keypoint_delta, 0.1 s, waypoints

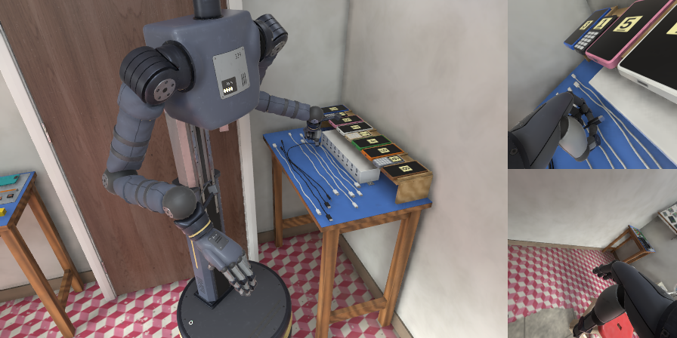R -89 651 548, 0 100 0, 88 0 -48, 96, tips 15 -12 123, 21 106 124, 4 106 125, -13 107 122, -28 104 102. L 255 802 1426, 6 100 -7, -1 -7 -100, 0, tips 18 -35 106, 19 -54 107, 7 -45 62, -10 -43 56, -22 -42 51. Base. Camera 830, -3 54 84, 100 5 0

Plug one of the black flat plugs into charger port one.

R500500500500501501500500501t500500500i500500500m500500500r500500500l500500500 L500520503499496479501500488t501494497i501505497m500501501r500500500l500500500 B500500500
